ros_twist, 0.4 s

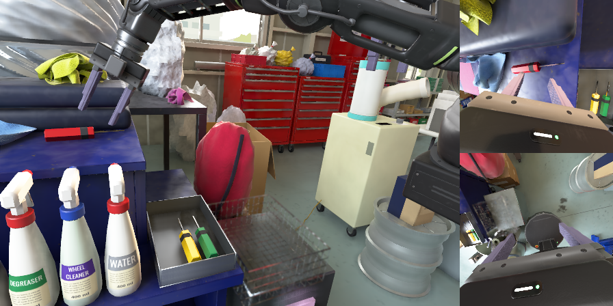R 390 37 1113, 0 0 -100, 0 -100 0, 110. L 513 775 969, 9 44 -89, -30 -84 -45, 60. Camera -183 746 1120, 86 -38 -34, -38 -92 7

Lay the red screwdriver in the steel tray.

right_twist: {linear: {x: 0.000, y: 0.000, z: 0.000}, angular: {x: 0.00, y: 0.00, z: 0.00}}
right_gripper: {position: 0.110}
left_twist: {linear: {x: 0.006, y: 0.021, z: 0.007}, angular: {x: -0.03, y: -0.39, z: 0.59}}
left_gripper: {position: 0.060}
